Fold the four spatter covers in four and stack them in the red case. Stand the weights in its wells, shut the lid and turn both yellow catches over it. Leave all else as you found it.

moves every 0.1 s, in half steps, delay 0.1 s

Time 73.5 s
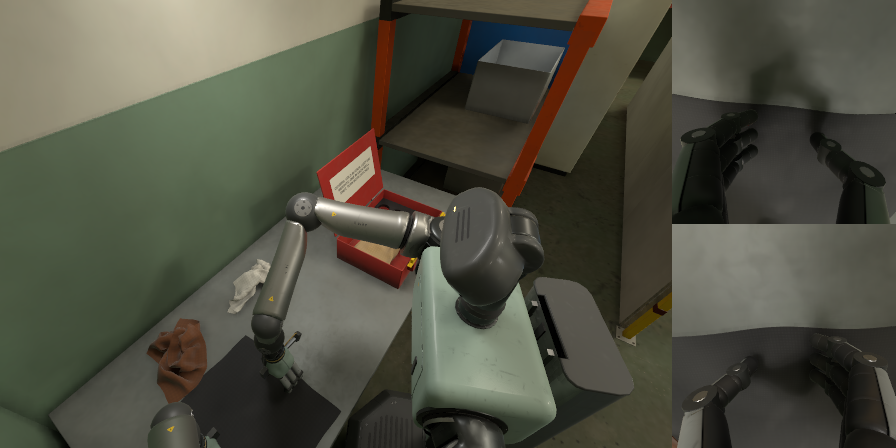C543 R454746345501600500582499442059t500460645i523537646m500538647r477537646e479628398 L417747289501600499418502558060t500539645i523462647m500462647r477462646e459634243

R503506501 L503506501
R501504502 L503504501
R501504502 L503504501
R503504501 L503504501
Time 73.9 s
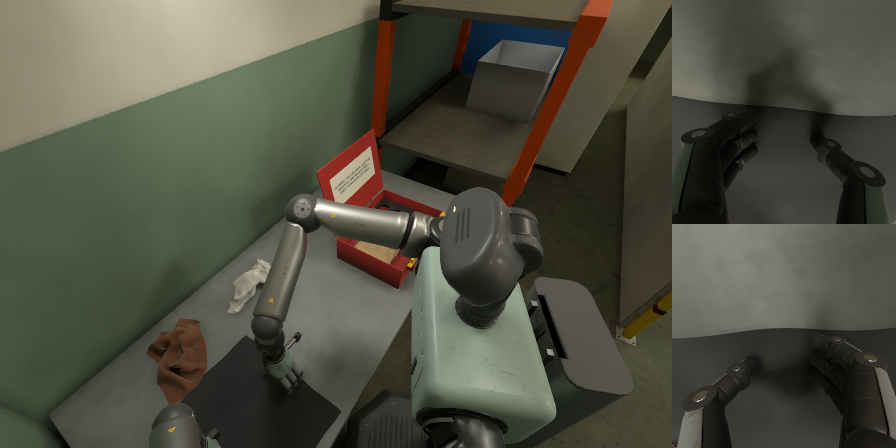C543 R454748345501600500582499443059t500460645i523537646m500538647r477537646e479629398 L417748289501600499418502558060t500539645i523462647m500462647r477462646e459635243

R503504501 L503506501
R503506501i500501500
Rr500501500
R503506501m500501500
L502506499
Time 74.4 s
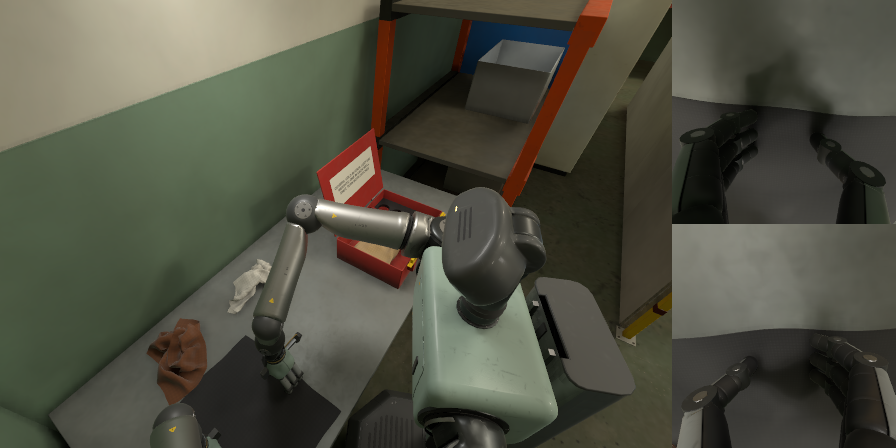C543 R454748345501600500582499443060t500460645i523538646m500538646r477537646e479629398 L417748289501600499418501558060t500539645i523462646m500462647r477462646e459635244

Lt500501500
Li500501500
Ri500502501r500502501
hold
Rt500504500i500497500m500497500r500497500 Lt500497500i500504500m500504500r500503500
Rt500505500i500495500m500495500r500495500 Lt500495500i500505500m500505500r500505500
hold
R503504501t500505500i500495500m500495500r500495500 Lt500495500i500505500m500505500r500505500
Rt500505500i500495500m500495500r500495500 Lt500495500i500505500m500505500r500505500
